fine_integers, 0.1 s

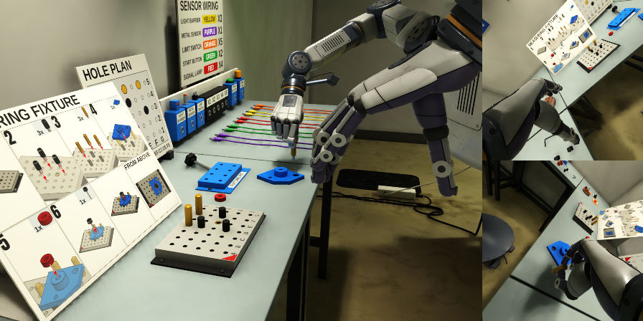R 351 -359 60, 0 0 -100, 37 93 0, 2, tips 18 33 106, 19 58 108, 6 43 67, -10 40 59, -21 39 54. L 397 338 252, 0 0 -100, -87 50 0, 96, tips 15 12 123, 21 -106 124, 4 -106 125, -13 -107 122, -28 -104 102. Base. Camera 574 743 415, -7 -94 -33, -100 8 -1
35069,-35949,6007,-5919,-30840,-25,222,1794,3341,10638,1867,5782,10811,629,4342,6711,-953,3998,5942,-2095,3939,5432,39723,33830,25243,-15754,27174,-64,9600,1503,1200,12308,2108,-10567,12423,398,-10620,12530,-1253,-10690,12154,-2813,-10437,10222,0,0,0

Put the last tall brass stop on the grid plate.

35111,-36013,6401,-5922,-30836,-39,7,1852,3752,10444,1919,5404,10572,629,4342,6411,-953,4098,5742,-2095,4039,5232,39735,33820,25241,-15754,27175,-63,9600,1502,1197,12309,2112,-10565,12424,398,-10618,12530,-1256,-10691,12154,-2816,-10435,10223,-3,2,0
